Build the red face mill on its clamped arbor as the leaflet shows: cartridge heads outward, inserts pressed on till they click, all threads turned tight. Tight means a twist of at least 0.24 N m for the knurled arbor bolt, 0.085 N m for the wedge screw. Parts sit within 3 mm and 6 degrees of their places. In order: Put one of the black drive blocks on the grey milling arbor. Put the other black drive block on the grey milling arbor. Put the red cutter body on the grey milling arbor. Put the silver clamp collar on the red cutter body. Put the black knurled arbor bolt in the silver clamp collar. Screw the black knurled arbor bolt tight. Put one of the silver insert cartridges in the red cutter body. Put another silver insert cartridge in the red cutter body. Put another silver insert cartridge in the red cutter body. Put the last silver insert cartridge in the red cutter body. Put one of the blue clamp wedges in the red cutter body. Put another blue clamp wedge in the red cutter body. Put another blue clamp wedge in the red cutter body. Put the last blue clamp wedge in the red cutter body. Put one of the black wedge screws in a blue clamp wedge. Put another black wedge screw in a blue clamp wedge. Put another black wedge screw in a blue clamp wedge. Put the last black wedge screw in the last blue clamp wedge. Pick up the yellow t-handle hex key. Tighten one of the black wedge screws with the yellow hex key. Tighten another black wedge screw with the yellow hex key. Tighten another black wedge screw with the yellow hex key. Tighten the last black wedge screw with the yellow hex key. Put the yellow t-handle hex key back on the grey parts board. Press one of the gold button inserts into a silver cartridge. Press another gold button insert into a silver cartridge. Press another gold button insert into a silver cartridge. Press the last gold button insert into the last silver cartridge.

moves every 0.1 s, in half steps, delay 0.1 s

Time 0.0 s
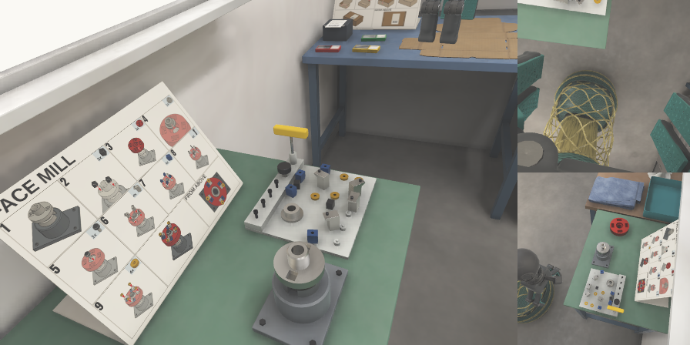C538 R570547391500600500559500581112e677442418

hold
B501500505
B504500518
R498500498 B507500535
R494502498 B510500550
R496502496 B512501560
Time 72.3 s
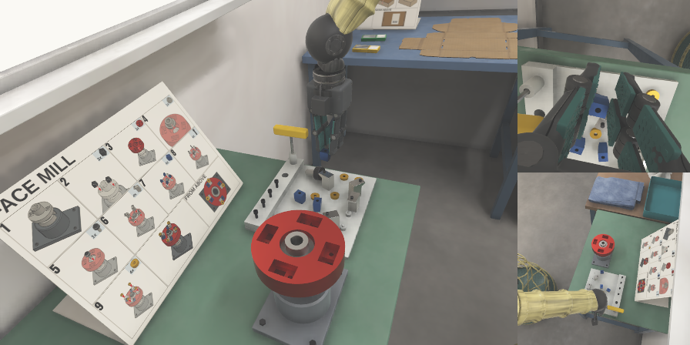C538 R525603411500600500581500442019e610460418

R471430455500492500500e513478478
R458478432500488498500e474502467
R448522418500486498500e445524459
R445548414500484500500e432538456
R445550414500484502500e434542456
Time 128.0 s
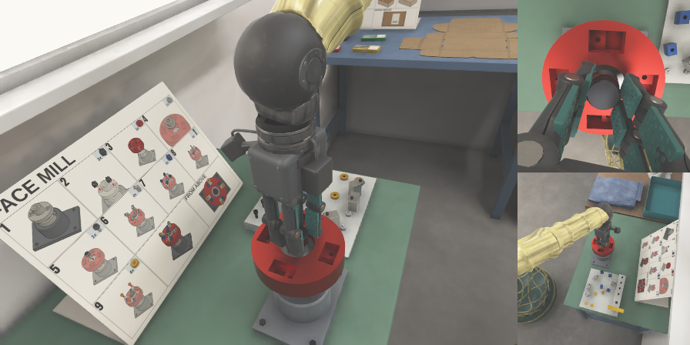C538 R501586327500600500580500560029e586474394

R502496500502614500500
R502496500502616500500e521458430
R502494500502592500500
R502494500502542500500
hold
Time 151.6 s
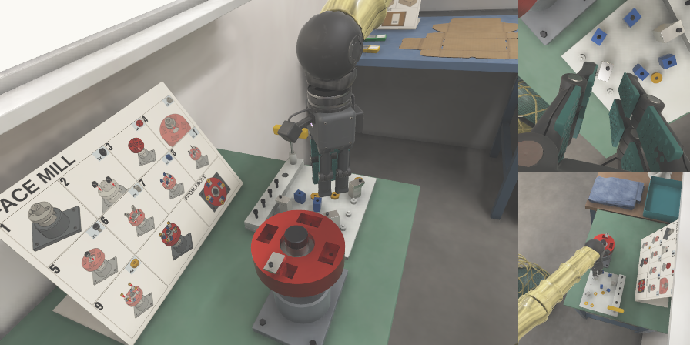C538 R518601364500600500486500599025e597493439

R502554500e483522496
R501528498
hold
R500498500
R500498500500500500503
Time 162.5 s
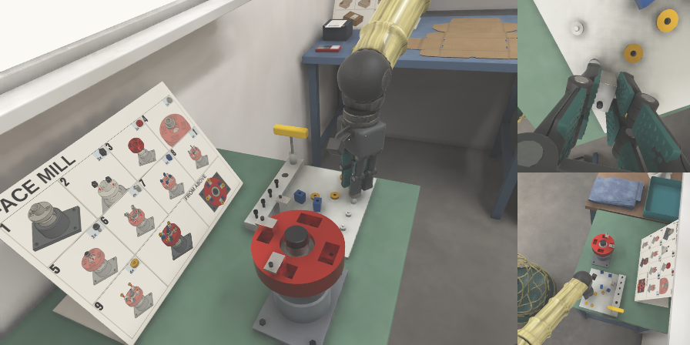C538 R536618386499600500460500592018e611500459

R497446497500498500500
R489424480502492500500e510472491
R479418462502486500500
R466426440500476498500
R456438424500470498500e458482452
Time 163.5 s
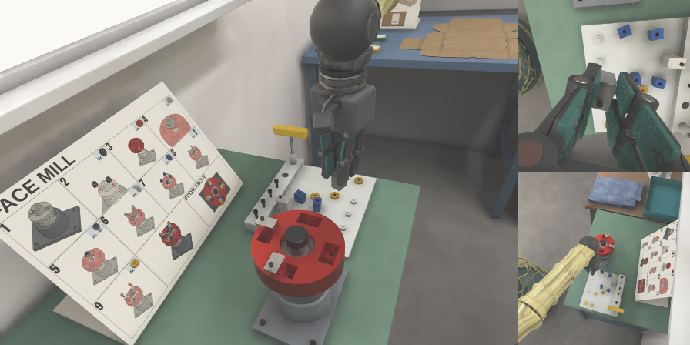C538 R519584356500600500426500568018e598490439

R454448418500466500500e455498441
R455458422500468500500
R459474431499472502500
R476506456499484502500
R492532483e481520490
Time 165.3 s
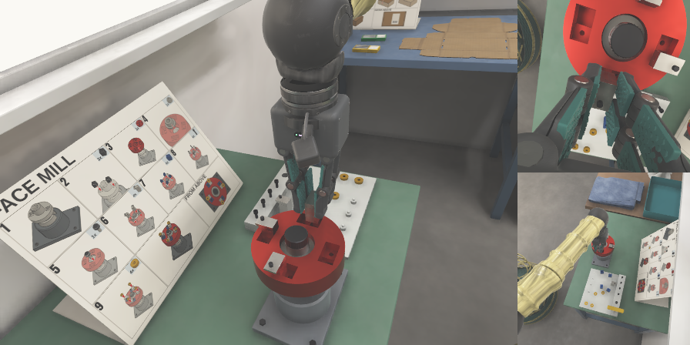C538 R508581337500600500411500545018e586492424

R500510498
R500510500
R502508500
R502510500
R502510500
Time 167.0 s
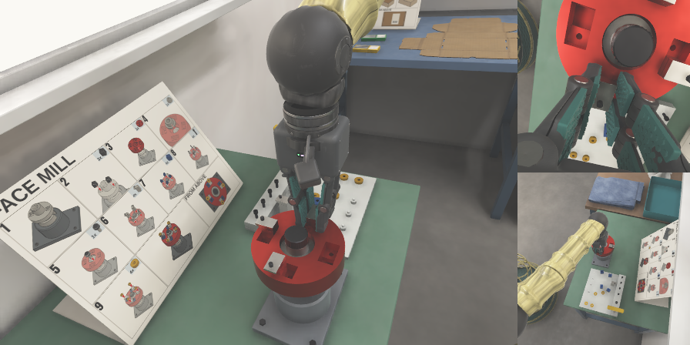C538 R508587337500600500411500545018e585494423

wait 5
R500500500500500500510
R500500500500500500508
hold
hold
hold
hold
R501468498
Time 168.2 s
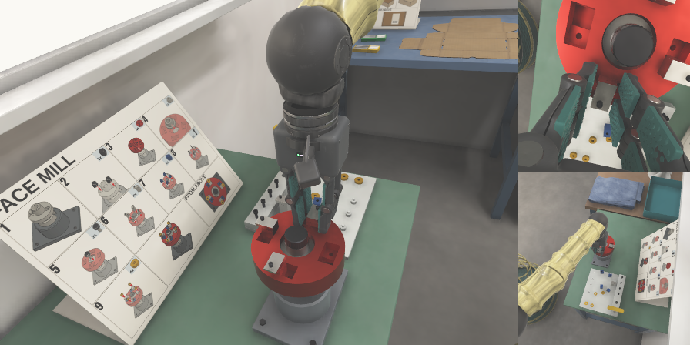C538 R508587337500600500411500545026e585494423

R500438502500498500500
R494432520500478500500e519488520
R486452544500454500500e517510537
R479504567500434500500e509538549
R477550577500424500500e502560555
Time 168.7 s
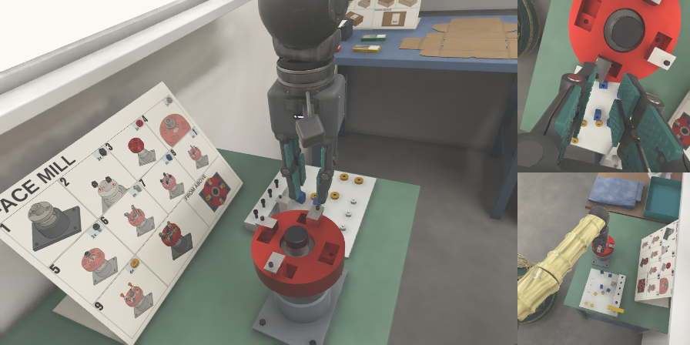C538 R506576346499600500401499516026e589494430

R477574579500418498500e498572554
R475574580500418500500e502570551
R475572580500418500500e505568548
R477572579500418500500e506566544
R478570575500422502500e507560537
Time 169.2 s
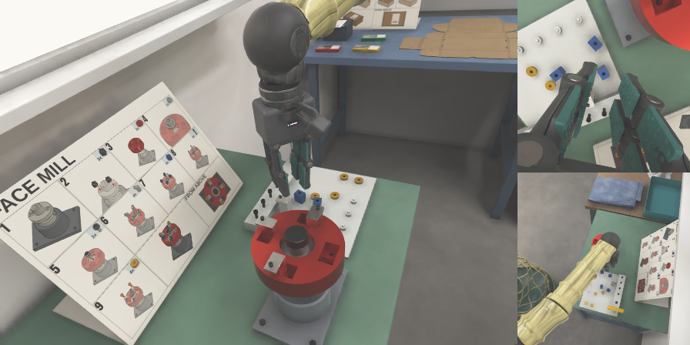C538 R499596367500600499419500442026e589514444

R479568570502428501500e508556533
R488560546502452501500
R495550522500476500500
R499528504
R500508498
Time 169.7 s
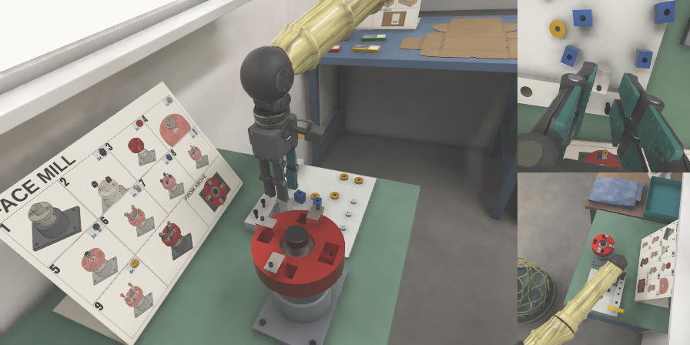C538 R496611378500600499446500416026e590524449

hold
R500498498500500502503
R500498500
R500498500500500500500
hold
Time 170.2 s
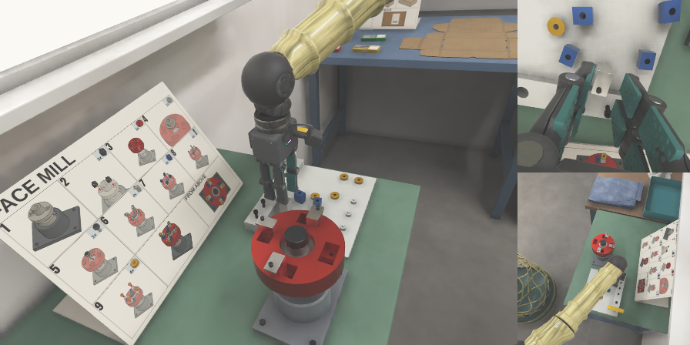C538 R496611378500600499446499416029e590524449

hold
hold
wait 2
R502518500
R504534501500502500500e497520503
R502534501
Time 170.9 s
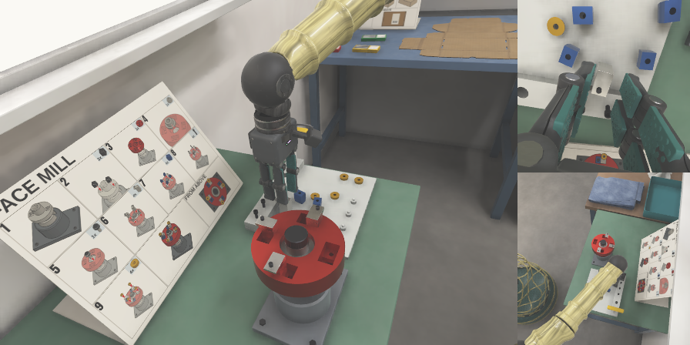C538 R496613378500600499446499416029e589525449

R500526500
R501514498
R502504500
hold
R500498500500500500471
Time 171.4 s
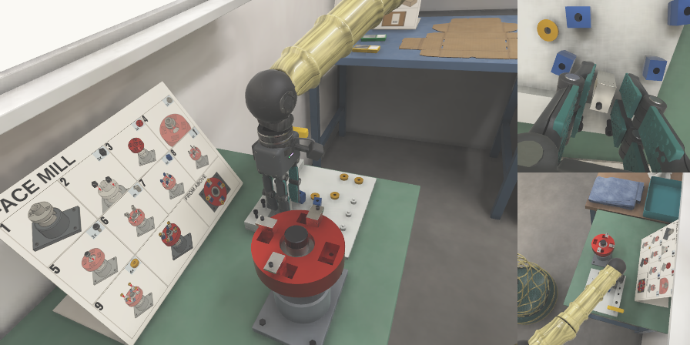C538 R496618378500600499446499416029e589527449

hold
hold
hold
hold
hold
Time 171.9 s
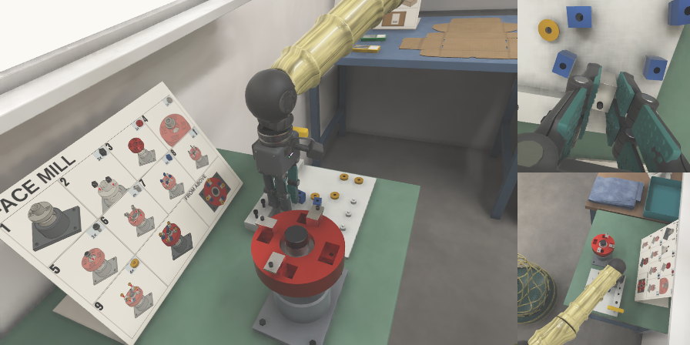C538 R496618378500600499446499416018e589527449

R500472498500502500500
R507446494500510500500e509474502
R528434479500536500500e515460505
R552440465500564500500e519450504
R562446457500580500500e523444503
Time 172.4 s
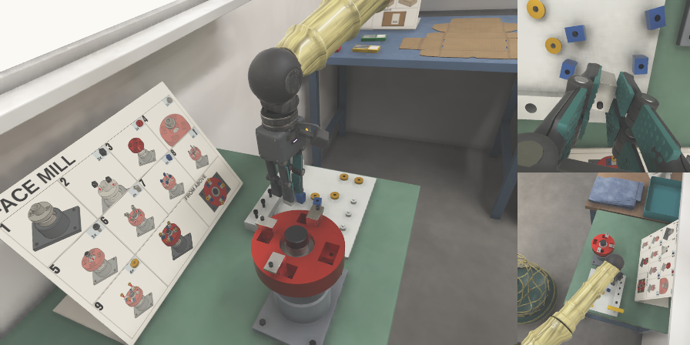C538 R502606374499600500425499434018e592518450

R565456454500584498500e520448499
R563460453500584498500e517448494
R562460451500586498500e516444490
R556458448500588498500e512442481
R547456444500590498500e508438472
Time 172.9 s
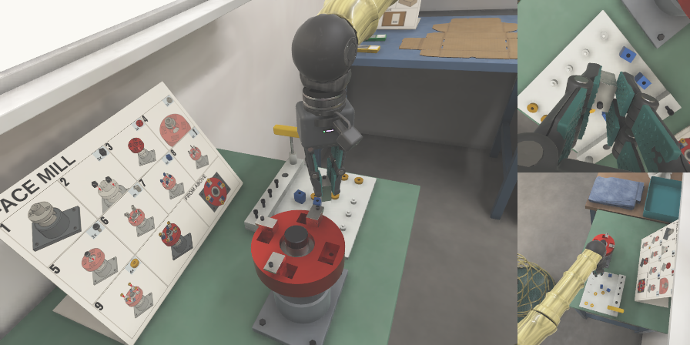C538 R519594362499600500400499508018e597503447

R532456441500592500500e502440463
R519456438500592500500e495442452
R507456433500594498500e488442441
R494458430500592498500e486442431
R481456426500592500500e484444422
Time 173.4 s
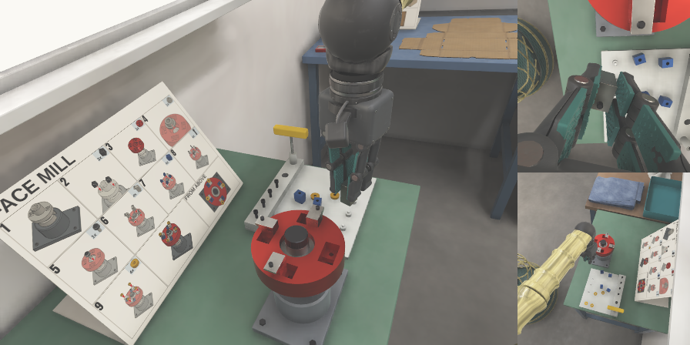C538 R523582344500600501443500582018e596487433

R471456427500590502500e483448416
R464456424499592502500e483448408
R460458425499592502500e484452405
R463476429500584500500e481466408
R467504438500574500500e478480415
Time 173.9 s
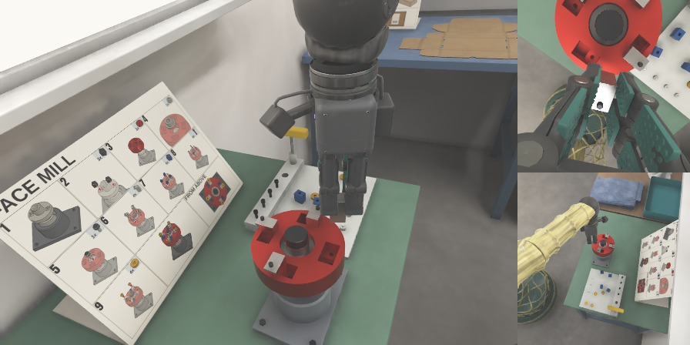C538 R514572324501600501524499597018e590474408

R478530460499550502500e481498443
R491544486499520502500e484510477
R500536500e489512496
R500516502e494506501
Re499502502
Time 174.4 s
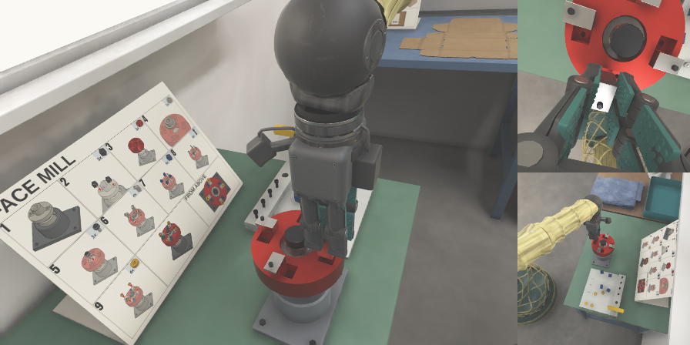C538 R511580319500600500545500589018e587475400

hold
hold
hold
hold
hold
hold
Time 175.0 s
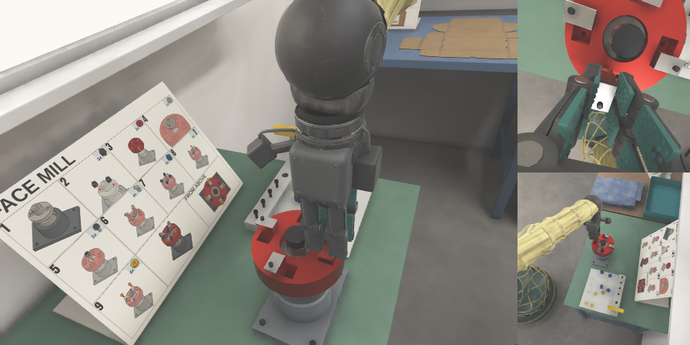C538 R511580319500600500545500589018e587475400

hold
R502502500
R502504500
R500506500
R500508500
R500510500
R500510500
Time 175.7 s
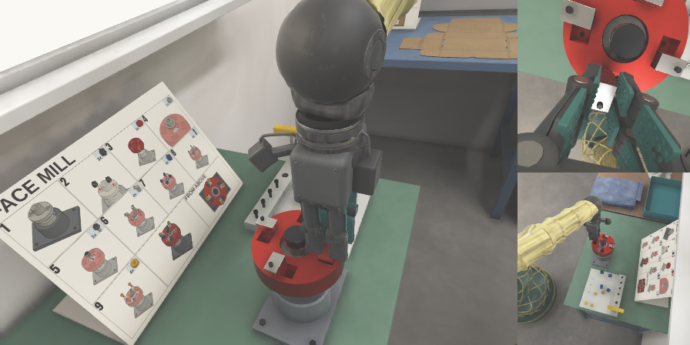C538 R511582319500600500545500589018e586476400

R500510498
R500510498
R500510498
R500508500
R500508500
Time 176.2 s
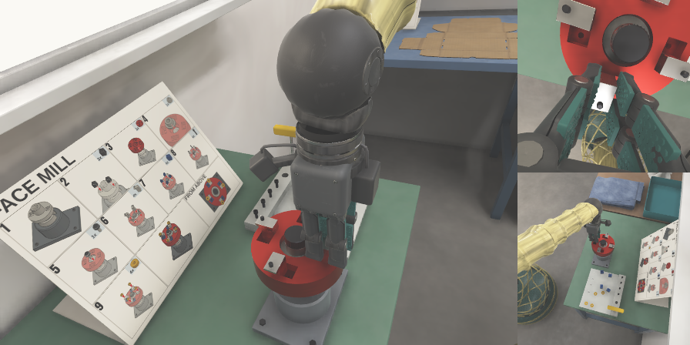C538 R511586319500600500545500589018e585477399

R502510500
R502510500e496508501
R500508500e497508503
Re496504501
hold
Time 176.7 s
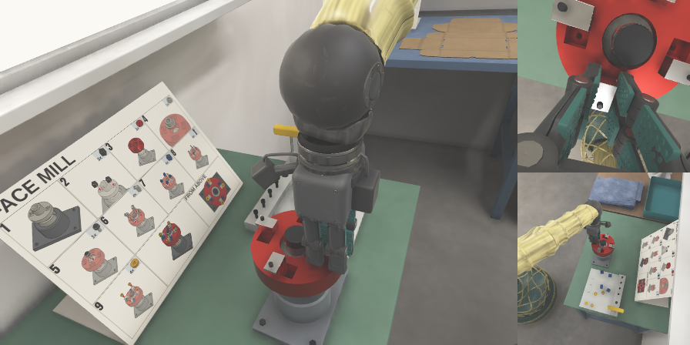C538 R511588319500600500545500589018e584478399

hold
R502500500
R502500500500502500510
R500500500500502500508
R500500500
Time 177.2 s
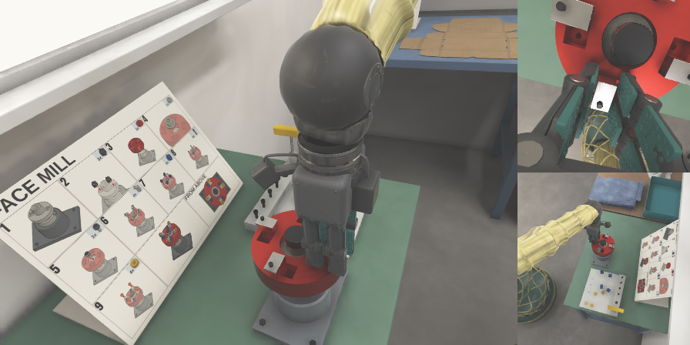C538 R511588319500600500546500589027e584478399

hold
hold
hold
R500466500
R499432502500496500500e521478510
R496416517500478500500e521486528
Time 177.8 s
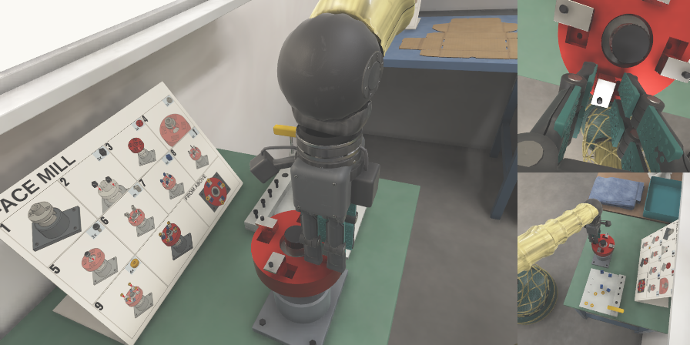C538 R511581319500600500545500589026e587475400

R490430535502456500500e514502544
R479468558500434500500e504528561
R474510572500418498500e493552569
R473530578501410498500e490562570
R472532576502410500500e491562568
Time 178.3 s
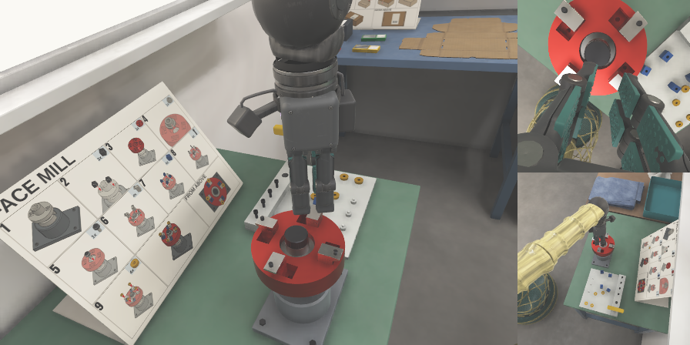C538 R505575335500600500483500599026e588484417

R474530574500410500500e496560564
R474530576500410500500e499558560
R472538576500410500500e501560555
R474550572500416500500e499560548
R482572554502436500500e494562536
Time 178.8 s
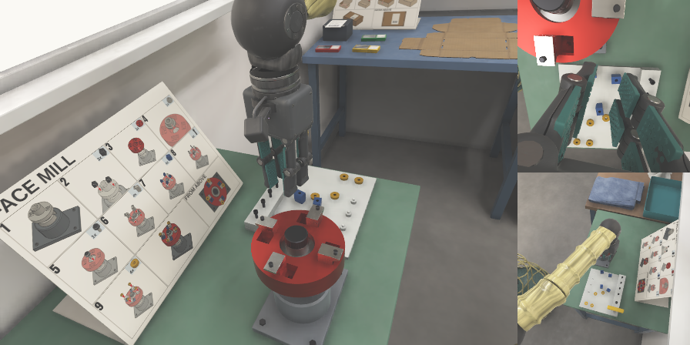C538 R498585356500600499415500553026e587501433

R489592533502460501500e487558522
R495604513500480502500e484552510
R499600504e482546502
R502582500e485536499
R500558500e489526498
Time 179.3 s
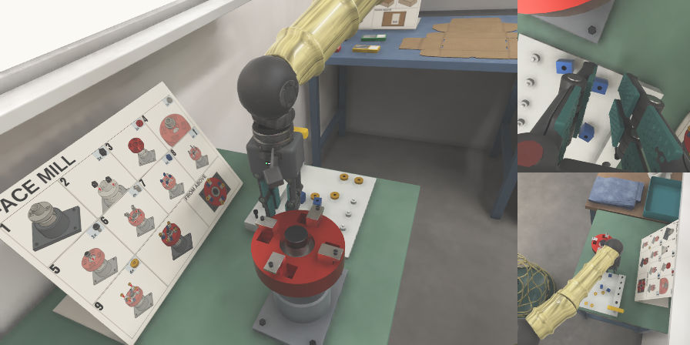C538 R496610360500600500407500536026e583514435

R500528498e494516499
hold
hold
R502500500500500500503
hold
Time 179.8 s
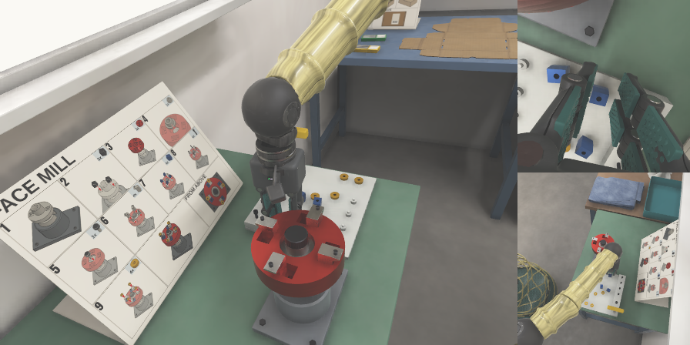C538 R496614360500600500407500536029e582517435

hold
hold
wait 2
R500512498
R500526498
R500528500
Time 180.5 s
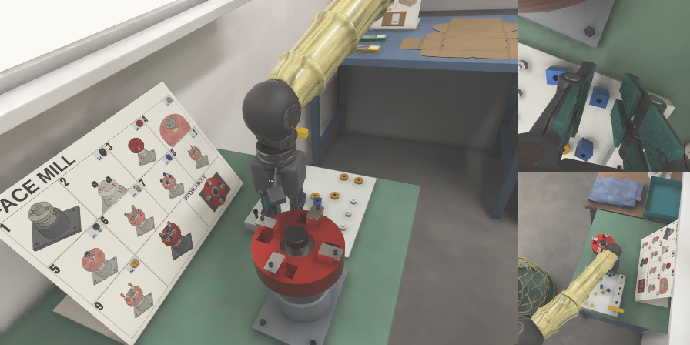C538 R496617360500600500407500536029e581518435

R500522500
R500510500
hold
R500498500500500500471
hold
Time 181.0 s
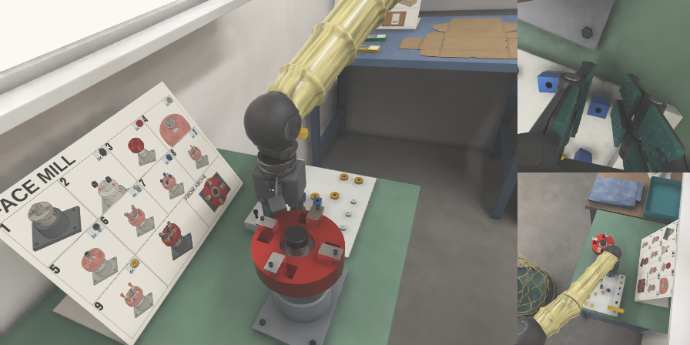C538 R496620360500600500407500536019e581519435

hold
R500500498
hold
hold
hold
R500472500e505492503
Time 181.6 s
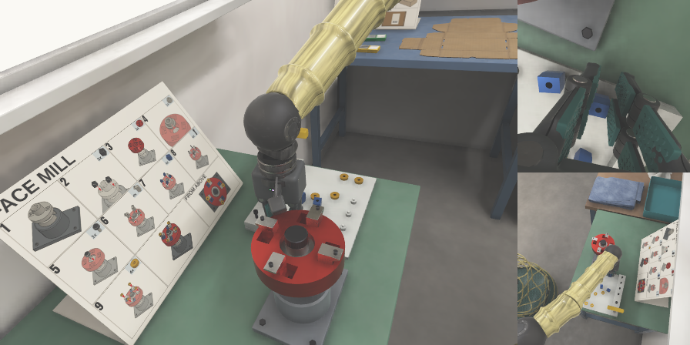C538 R496620360500600500407500536019e581519435

R500442500e512476506
R500414500e515460503
R501398498e519452502
R499388496e520448497
R498390490e514450489
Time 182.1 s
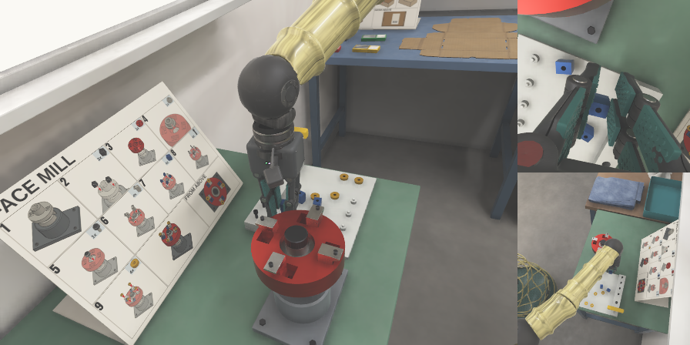C538 R496600360499600500407499536019e585508435

R491398469500502500500e502454473
R485408446502504500500e490460455
R480428421502508500500e475470436
R474444405500510500500e468476423
R471454400500508500500e466480415
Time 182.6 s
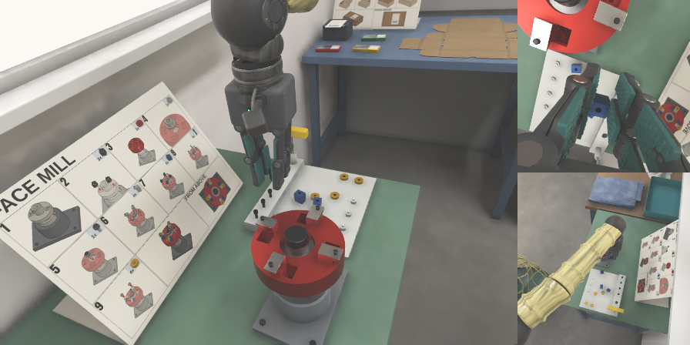C538 R492574344500600500409500541019e582498422

R474464403500508500500e466488417
R480506421500508502500e468504433
R484552442e471524455
R491566471498502500500e479530480
R499558494e487526499
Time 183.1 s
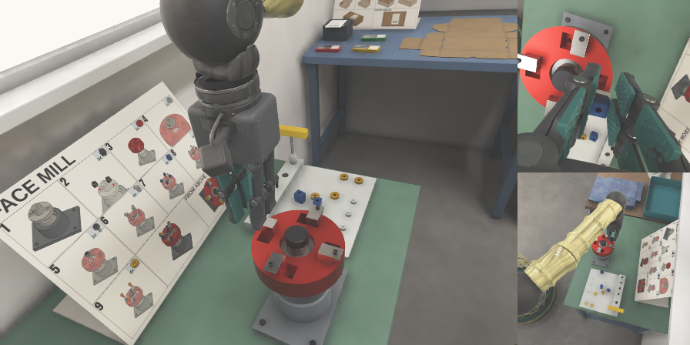C538 R487579325500600500411500546019e574501406

R502532501e495514505
hold
hold
hold
hold
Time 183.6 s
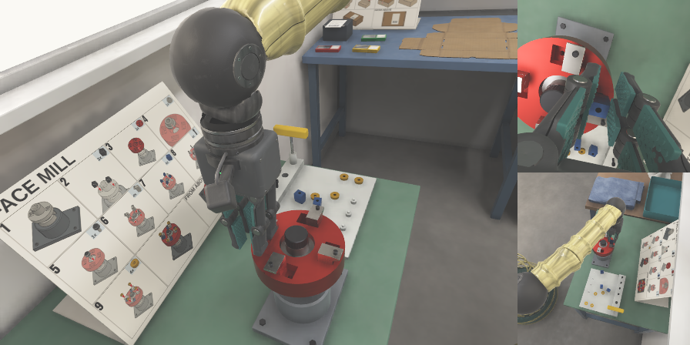C538 R487583325500600500411500546019e573503407

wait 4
R500500502
R503502503
R503506505
R503508503
R500508500
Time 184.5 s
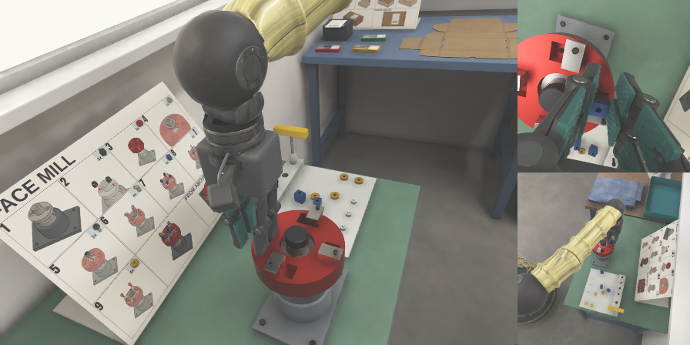C538 R487584326500600500411500546019e573503408

R500508498
R500508500
R500508500
R500508500
R502510500
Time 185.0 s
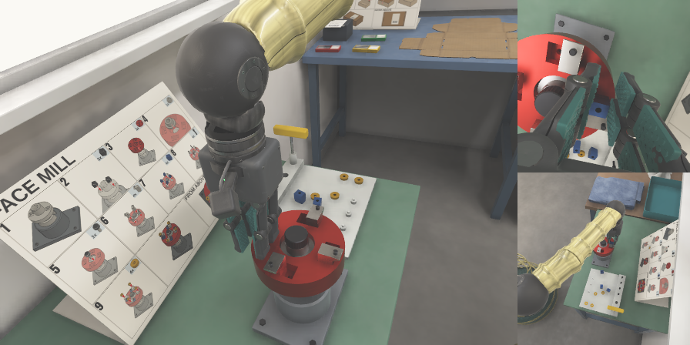C538 R487587326500600500411500546019e573504407

R502510500
R500508500
R500506500
hold
hold
R500500500
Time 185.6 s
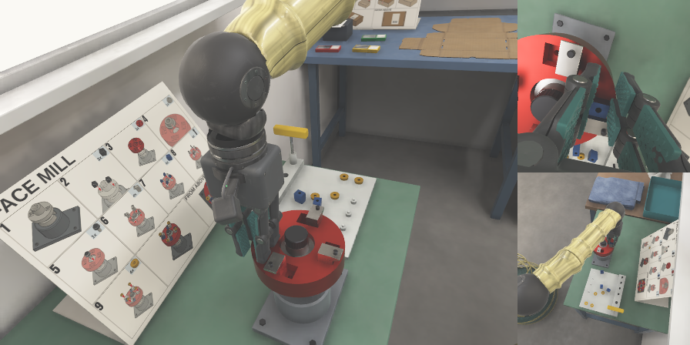C538 R487588326500600500411500546019e573504407

hold
hold
hold
R500500500500500500510
R500500500500500500507
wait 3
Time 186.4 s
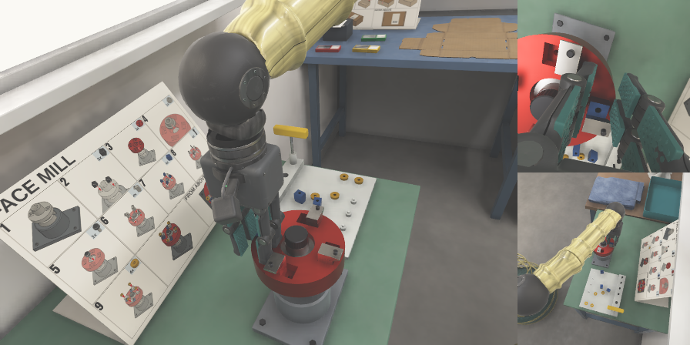C538 R487588326500600500411500546026e573504408

hold
R500468498
R502438501500498500500
R514424517500482500500e521470520
R525434537500462500500e526480543
R535476562500442500500e531500571
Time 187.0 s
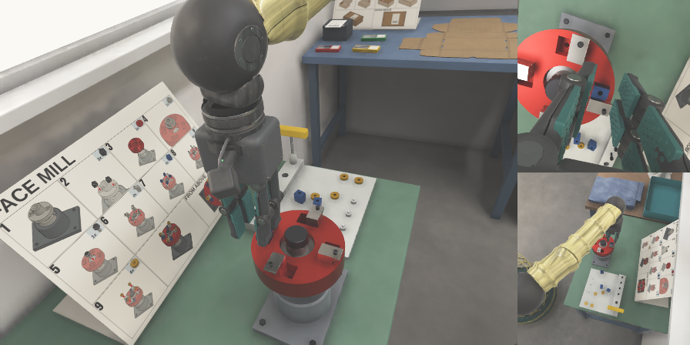C538 R490574330499600500405500533026e577498412

R547520577502424500500e533522589
R552542582500418498500e535534597
R552546582500418498500e538538594
R550544581500418500500e539540587
R551544578501418498500e542542585
